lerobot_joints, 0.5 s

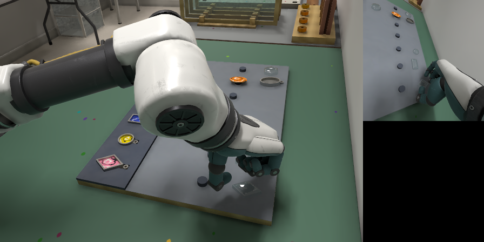R joints 45 34 57 45 -72 -34, 599 -487 36, -1 0 -100, 96 26 0, 17, tips 17 24 106, 17 70 108, 7 43 74, -9 41 66, -21 40 60. Torso joints 312. Base. Camera 434 -773 380, 23 78 -59, 94 -34 -8
{"j1.pos": 45.1, "j2.pos": 33.6, "j3.pos": 57.3, "j4.pos": 45.2, "j5.pos": -71.8, "j6.pos": -34.1, "grip.pos": 18, "thumb_x.pos": 16.7, "thumb_y.pos": 24.4, "thumb_z.pos": 106.3, "index_x.pos": 16.9, "index_y.pos": 70.0, "index_z.pos": 108.0, "middle_x.pos": 6.5, "middle_y.pos": 43.2, "middle_z.pos": 73.8, "ring_x.pos": -9.5, "ring_y.pos": 40.6, "ring_z.pos": 65.7, "little_x.pos": -21.0, "little_y.pos": 39.5, "little_z.pos": 59.6, "t1.pos": 312.0, "forward.pos": 0.0, "left.pos": 0.0, "turn_left.pos": 0.0}

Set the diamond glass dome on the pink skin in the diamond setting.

{"j1.pos": 48.5, "j2.pos": 33.1, "j3.pos": 50.2, "j4.pos": 43.9, "j5.pos": -68.7, "j6.pos": -36.4, "grip.pos": 18, "thumb_x.pos": 16.7, "thumb_y.pos": 24.3, "thumb_z.pos": 106.3, "index_x.pos": 16.9, "index_y.pos": 70.1, "index_z.pos": 108.0, "middle_x.pos": 6.5, "middle_y.pos": 43.2, "middle_z.pos": 73.5, "ring_x.pos": -9.5, "ring_y.pos": 40.6, "ring_z.pos": 65.3, "little_x.pos": -20.6, "little_y.pos": 39.5, "little_z.pos": 58.9, "t1.pos": 312.0, "forward.pos": 0.1, "left.pos": 0.1, "turn_left.pos": 0.0}
